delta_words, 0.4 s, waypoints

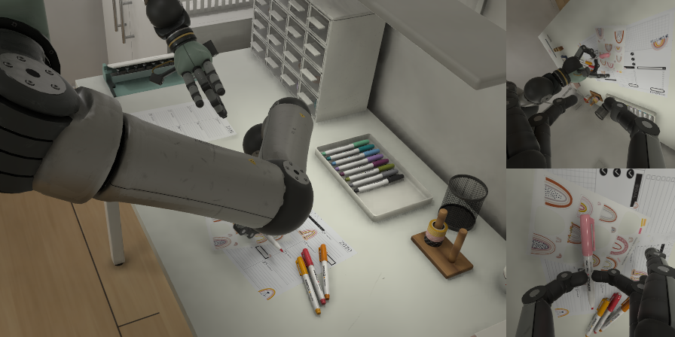R 74 909 878, 5 100 5, 80 -7 60, 4, tips 0 -13 128, 23 85 142, 0 9 130, -23 84 143. L -24 720 1032, 52 60 -60, 11 66 75, 40, tips 0 30 145, 23 -103 129, 0 -28 147, -23 -103 129. Camera 941, 4 65 76, 100 -6 0

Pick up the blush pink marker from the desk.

R right 7 up 57 away 2 tipaway 10 ccw 2 tipleft 11 close 4t500512493i500493503m500481487r500496502 L right 11 up 4 near 13 open 1t500500500i500500500m500500500r500500500
